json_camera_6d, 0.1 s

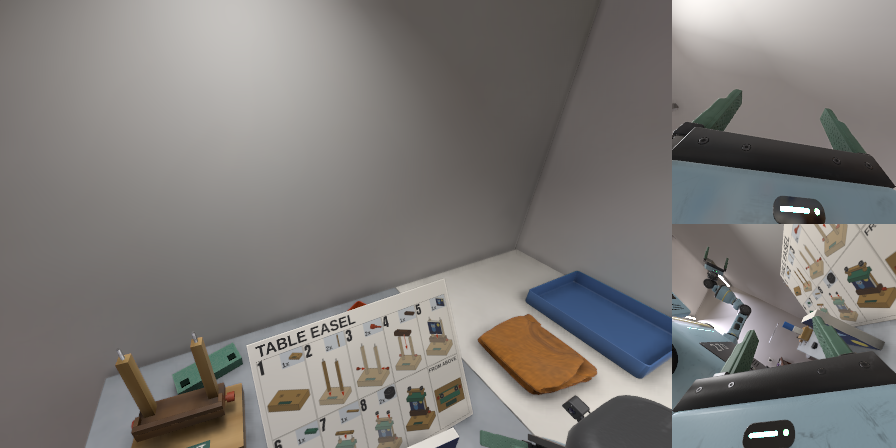R 253 337 426, -97 -23 6, -5 43 90, 77. L -482 -241 200, -4 -43 90, -75 61 26, 110. Base. Camera 655, 0 -89 -46
{"right": {"position": [0.253, 0.337, 0.426], "rotation": [0.235, -0.874, 0.425, -0.051, 0.426, 0.903], "gripper": 0.077}, "left": {"position": [-0.482, -0.241, 0.200], "rotation": [0.665, 0.662, 0.344, -0.745, 0.614, 0.259], "gripper": 0.110}, "base": [0.000, 0.000, 0.000]}

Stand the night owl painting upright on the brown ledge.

{"right": {"position": [0.251, 0.343, 0.445], "rotation": [0.116, -0.975, 0.192, -0.026, 0.190, 0.981], "gripper": 0.075}, "left": {"position": [-0.482, -0.241, 0.200], "rotation": [0.665, 0.662, 0.344, -0.745, 0.614, 0.259], "gripper": 0.110}, "base": [0.000, 0.000, 0.000]}
